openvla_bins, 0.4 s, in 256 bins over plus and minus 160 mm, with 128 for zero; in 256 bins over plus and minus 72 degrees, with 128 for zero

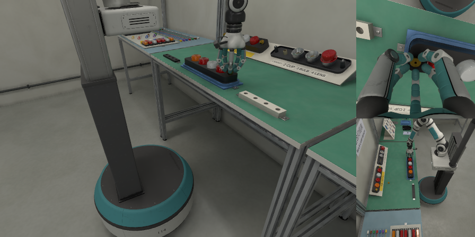R 228 -219 865, 5 84 53, 25 -53 81, 27, tips 0 -22 147, 21 -7 146, 12 18 147, -13 18 147, -20 -7 147. Base. Camera 1167, -6 -84 -53

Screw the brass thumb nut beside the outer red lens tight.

128 134 131 129 142 137 34 128 131 128 126 129 128 125 124 128 131 125 128 132 129 128 128 128 128
